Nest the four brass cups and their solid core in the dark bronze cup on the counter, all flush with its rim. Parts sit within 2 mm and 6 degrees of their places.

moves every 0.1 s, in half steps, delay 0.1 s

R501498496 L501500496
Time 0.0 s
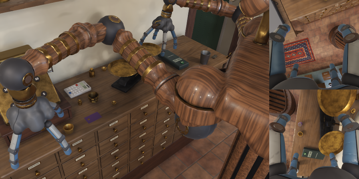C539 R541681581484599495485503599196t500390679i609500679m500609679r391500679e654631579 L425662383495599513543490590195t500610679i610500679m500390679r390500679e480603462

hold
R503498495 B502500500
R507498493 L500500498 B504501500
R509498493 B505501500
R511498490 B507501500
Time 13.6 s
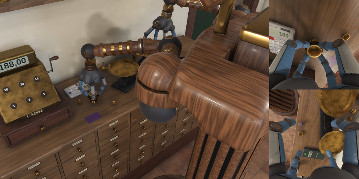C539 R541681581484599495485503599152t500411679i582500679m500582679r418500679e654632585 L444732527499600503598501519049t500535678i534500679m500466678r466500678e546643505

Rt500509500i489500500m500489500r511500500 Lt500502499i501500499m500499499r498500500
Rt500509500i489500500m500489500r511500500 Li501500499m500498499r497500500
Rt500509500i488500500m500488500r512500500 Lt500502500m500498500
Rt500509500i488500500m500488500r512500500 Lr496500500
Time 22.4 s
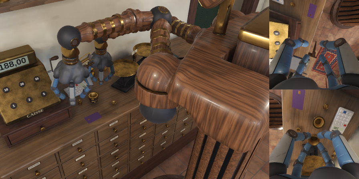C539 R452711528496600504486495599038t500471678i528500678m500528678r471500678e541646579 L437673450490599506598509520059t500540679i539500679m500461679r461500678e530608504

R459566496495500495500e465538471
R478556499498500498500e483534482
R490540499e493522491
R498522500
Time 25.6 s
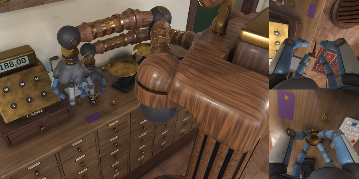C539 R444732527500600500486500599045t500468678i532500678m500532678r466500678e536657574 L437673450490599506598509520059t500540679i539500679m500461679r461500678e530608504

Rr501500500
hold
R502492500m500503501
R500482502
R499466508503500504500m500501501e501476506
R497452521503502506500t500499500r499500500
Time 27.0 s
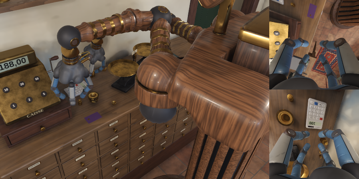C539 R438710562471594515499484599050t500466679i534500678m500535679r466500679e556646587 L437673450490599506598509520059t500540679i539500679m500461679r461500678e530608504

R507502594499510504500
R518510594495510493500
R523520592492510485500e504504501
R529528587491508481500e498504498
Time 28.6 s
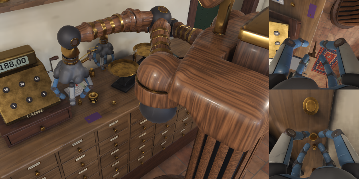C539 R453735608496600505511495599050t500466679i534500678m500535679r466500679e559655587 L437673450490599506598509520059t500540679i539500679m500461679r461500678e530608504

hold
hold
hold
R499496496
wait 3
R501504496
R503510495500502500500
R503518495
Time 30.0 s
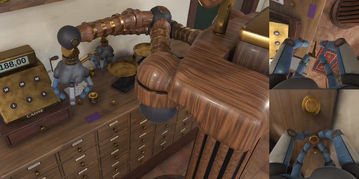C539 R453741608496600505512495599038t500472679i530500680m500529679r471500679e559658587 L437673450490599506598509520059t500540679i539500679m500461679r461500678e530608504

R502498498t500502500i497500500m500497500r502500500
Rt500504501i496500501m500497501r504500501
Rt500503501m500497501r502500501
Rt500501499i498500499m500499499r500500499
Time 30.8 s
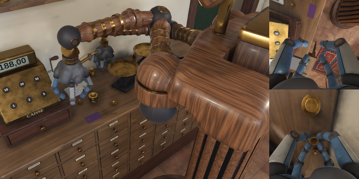C539 R453741608496600505512495599029t500476679i524500678m499524678r475500678e559658587 L437673450490599506598509520059t500540679i539500679m500461679r461500678e530608504

R501488496m501494497
R499476494
R497460490502500502500
R493446481503500504500t500505498m501493497e497474505
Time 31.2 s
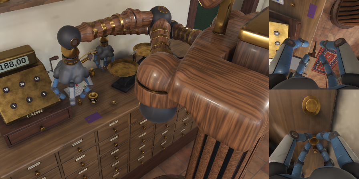C539 R453738607495600506512495599029t500476678i524500678m500524678r476500678e559656587 L437673450490599506598509520059t500540679i539500679m500461679r461500678e530608504

R489432465503498506500e499466506
R482424448503498510500i493499497m500492497r507501497e507468507
R478428432506498513500
R477434423507496517500
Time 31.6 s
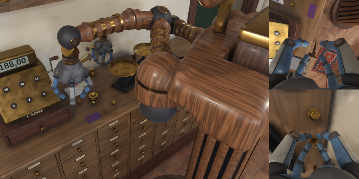C539 R449723599489599509511493599029t500476678i524500678m499524678r476500678e562649590 L437673450490599506598509520059t500540679i539500679m500461679r461500678e530608504

R478444414507496519500
R479454410509496519500e502492502
R482464404508496517500e494490499
R486470399506496515500e487494496
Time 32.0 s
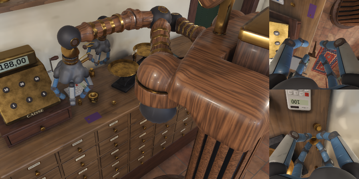C539 R444712580475596515510487599029t500476678i524500678m499524678r476500678e563647590 L437673450490599506598509520059t500540679i539500679m500461679r461500678e530608504

R489480396503496510500e477498491
R495488396502494502500e464500485
R501500395499494494500e455502480
R504508398496494486500e444500474
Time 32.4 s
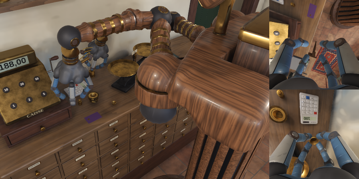C539 R442708558469594517507485599029t500476678i524500678m499524678r476500678e557646588 L437673450490599506598509520059t500540679i539500679m500461679r461500678e530608504

R506518398491494479500e432504465
R508528402488496473500e432510461
R508544412490496473500
R504556427491496477500
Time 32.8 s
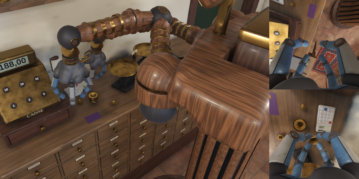C539 R443714537484598510502490600029t500476678i524500678m499524678r476500678e543648580 L437673450490599506598509520059t500540679i539500679m500461679r461500678e530608504

R503558449493498483500
R502552469497498490500t500506497i494500497r506500497e477526479
R502538486
R501522494498500500500
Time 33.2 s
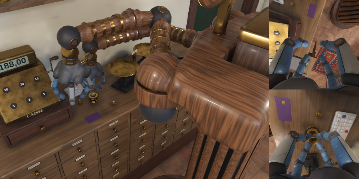C539 R444726527495600506499494600028t500476678i524500678m499524678r476500678e537654575 L437673450490599506598509520059t500540679i539500679m500461679r461500678e530608504

R502508498
hold
hold
hold
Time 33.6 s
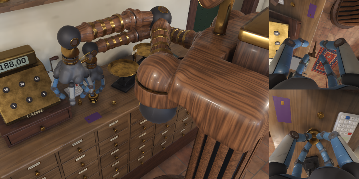C539 R444728527495600505499495600028t500476678i524500678m499524678r476500678e537655575 L437673450490599506598509520059t500540679i539500679m500461679r461500678e530608504

R502508498
R502516498
R502516498
R502512498t500504498i495500498m501494497r504500498
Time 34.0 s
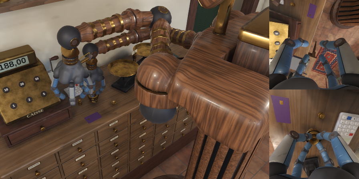C539 R444731527495600505499495600028t500476678i524500678m499524678r476500678e538657575 L437673450490599506598509520059t500540679i539500679m500461679r461500678e530608504

R502508498t500501499i498500499m500498499r502500499
Rt500499500i501500500m500501500r499500500
Rt500498500i501500500m500501500r499500500
Rt500498500i502500500m500501500r498500500
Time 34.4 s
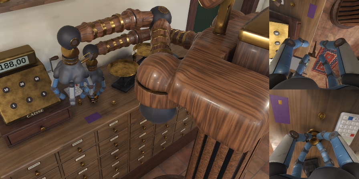C539 R444732527495600505499495600031t500475678i525501678m499526679r475500678e538657575 L437673450490599506598509520059t500540679i539500679m500461679r461500678e530608504

Rt500497501i502500500m500502500r497500500
Rt500496501i503500500m500503500r496500501
Rt500495501m500503499r496500500
Rt500495501m500502500r496500501
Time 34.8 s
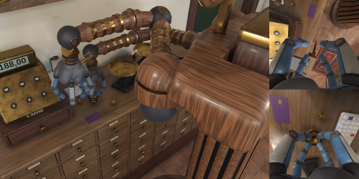C539 R444732527495600505499495600036t500473677i528501678m499528678r472500678e538657575 L437673450490599506598509520059t500540679i539500679m500461679r461500678e530608504

Rt500495501r496500500
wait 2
Rt500497502m500499500r500500501
Rr501500501
hold
R500500498r502500500
R500494498502498500500
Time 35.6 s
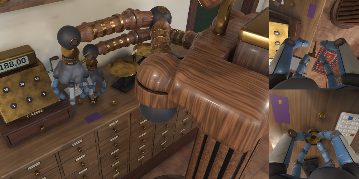C539 R444732527495600505499495600039t500471678i529501678m499529679r470500678e538657575 L437673450490599506598509520059t500540679i539500679m500461679r461500678e530608504

R502484498
R509466495500498502500t500499500i501500500m500501500e503484506
R519458491501496504500t500501499r499500500e514480514
R542480484501488510500i502500500m500502500e536496525
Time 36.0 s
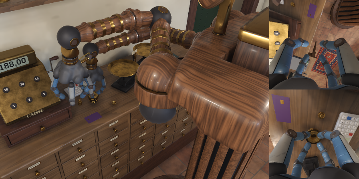C539 R445727526494600505497495600041t500468679i529501678m499529679r471500678e539654577 L437673450490599506598509520059t500540679i539500679m500461679r461500678e530608504

R565508476502482514500t500501500e553510533
R581514476501478504500
R588508479497476490500m501500500
R584508482495478482500
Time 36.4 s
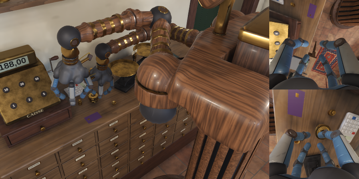C539 R460728522488599505483493598042t500470679i531501679m499531679r470500678e551656583 L437673450490599506598509520059t500540679i539500679m500461679r461500678e530608504

R576512483495484480500e522502511
R555526488496492484500
R531538493499496490500r499500500
R514534496499498494500
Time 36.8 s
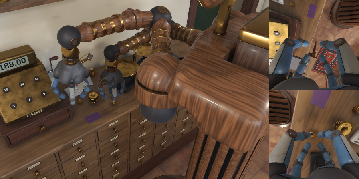C539 R474732519498600501473499596042t500470679i531501679m500530679r470500678e555658585 L437673450490599506598509520059t500540679i539500679m500461679r461500678e530608504

R504522497
hold
R499502496
hold
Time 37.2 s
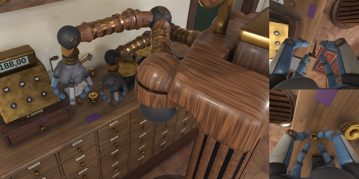C539 R475737519500600501472499596042t500470679i531501679m500530679r469500678e555660585 L437673450490599506598509520059t500540679i539500679m500461679r461500678e530608504

hold
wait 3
R502500500
hold
hold
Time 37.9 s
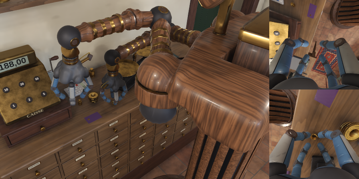C539 R475737519500600501472499596042t500470679i531501679m500530679r469500678e555660585 L437673450490599506598509520059t500540679i539500679m500461679r461500678e530608504

hold
R499504494
R499510494
R499516494
R499518496498502500500t500503500i498499500m500498500r501500500
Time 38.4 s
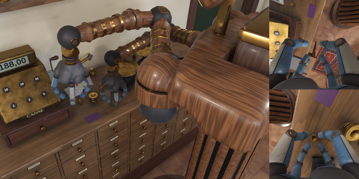C539 R475739519500600501472500596042t500470679i531501679m500530679r469500678e555662584 L437673450490599506598509520059t500540679i539500679m500461679r461500678e530608504

R499514496t500508500i492499500m500492500r507500500
R502508498t500510500i489500500m500489500r511500500
Rt500505500i495500500m500495500r510500500e498494500
Rt500504500i495500500m500495500r505500500
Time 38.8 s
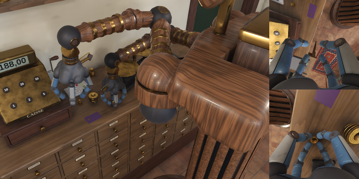C539 R475742518500600499473501596025t500478679i523500679m500523679r477500679e555663584 L437673450490599506598509520059t500540679i539500679m500461679r461500678e530608504

R500498498t500502499i498500499m500497499r501500499
Rt500504498i494500497m500494497r503500498
hold
hold
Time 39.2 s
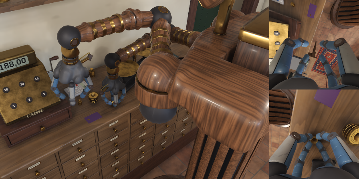C539 R475742518500600500473500596023t500479679i521500679m500522679r478500678e555662584 L437673450490599506598509520059t500540679i539500679m500461679r461500678e530608504

R502490498i496500498r504500498
R499480496
R496462499
R488448500503500504500
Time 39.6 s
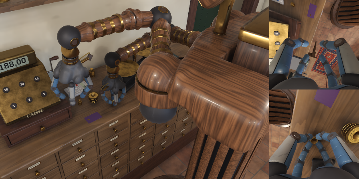C539 R475739518500600500473500596023t500479679i521500678m500522679r479500678e555661584 L437673450490599506598509520059t500540679i539500679m500461679r461500678e530608504

R466442503503500510500
R443444508504500514500e479468497
R425460511504498514500m500495497e470474490
R413476513504498512500e461486481
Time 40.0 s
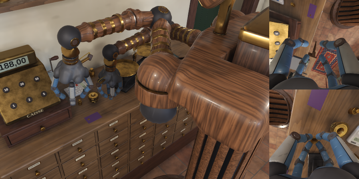C539 R465727521492600502473496596023t500479679i521500678m500522679r479500678e550654584 L437673450490599506598509520059t500540679i539500679m500461679r461500678e530608504

R412476519500500498500t500504498i495500498e443482470
R418474522498500484500e430476460
R440498517498500484500e444492464
R465528509499500492500e468514474
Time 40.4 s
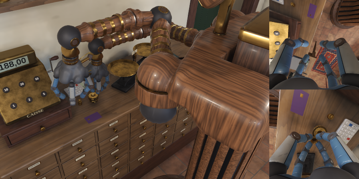C539 R447722525498600501472498596023t500480679i521500678m500522678r479500678e538651576 L437673450490599506598509520059t500540679i539500679m500461679r461500678e530608504

R488534504500500498500e488520488
R498522500e495512495
R502510500
hold
